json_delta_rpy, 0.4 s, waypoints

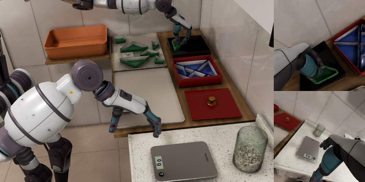R 596 -122 204, 0 0 -100, 97 26 0, 119, tips 21 -14 152, 30 130 154, 6 130 154. L 536 746 93, -11 -3 -99, -89 -45 12, 0, tips 22 -49 153, 34 -66 154, 9 -67 154. Base. Camera 899 -774 864, -32 75 -58, 93 36 -6

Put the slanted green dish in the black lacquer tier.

{"right": {"position": {"x": 1.0, "y": 0.0, "z": -0.1}, "thumb": {"thumb_x": 0.0, "thumb_y": 0.1, "thumb_z": 0.0}, "index": {"index_x": 0.0, "index_y": -0.1, "index_z": 0.0}, "middle": {"middle_x": 0.0, "middle_y": -0.1, "middle_z": 0.0}}, "left": {"position": {"x": -0.5, "y": 0.1, "z": -45.1}, "rotation": {"roll": 0.0, "pitch": 1.6, "yaw": 0.4}, "thumb": {"thumb_x": 2.0, "thumb_y": -15.9, "thumb_z": -6.1}, "index": {"index_x": -2.2, "index_y": 8.4, "index_z": -3.7}, "middle": {"middle_x": -0.7, "middle_y": 7.4, "middle_z": -3.4}}, "base": {"forward": -0.1, "left": 0.2, "turn_left": 0.0}}
